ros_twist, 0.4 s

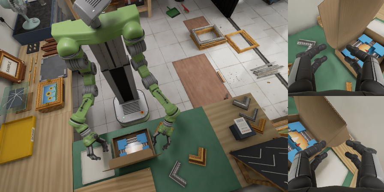R 652 -188 253, 79 29 -55, 59 -62 52, 50, tips 18 -32 146, 18 33 146, -18 33 146, -18 -33 146. L 687 178 162, 62 -53 -58, -64 -76 1, 50, tips 18 33 146, 18 -33 147, -18 -33 147, -18 33 147. Base. Camera 805 116 1162, -45 5 -89, 26 96 -8

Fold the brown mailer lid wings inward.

right_twist: {linear: {x: 0.074, y: -0.029, z: -0.169}, angular: {x: 0.86, y: 0.51, z: -0.04}}
right_gripper: {position: 0.050}
right_thumb: {thumb_x: 0.000, thumb_y: 0.000, thumb_z: 0.000}
right_index: {index_x: 0.000, index_y: 0.000, index_z: 0.000}
right_middle: {middle_x: 0.000, middle_y: 0.000, middle_z: 0.000}
right_ring: {ring_x: 0.000, ring_y: 0.000, ring_z: 0.000}
left_twist: {linear: {x: 0.001, y: -0.001, z: -0.001}, angular: {x: 0.00, y: 0.00, z: 0.00}}
left_gripper: {position: 0.050}
left_thumb: {thumb_x: 0.000, thumb_y: 0.000, thumb_z: 0.000}
left_index: {index_x: 0.000, index_y: 0.000, index_z: 0.000}
left_middle: {middle_x: 0.000, middle_y: 0.000, middle_z: 0.000}
left_ring: {ring_x: 0.000, ring_y: 0.000, ring_z: 0.000}
cmd_vel: {linear: {x: 0.000, y: 0.000}, angular: {z: 0.000}}
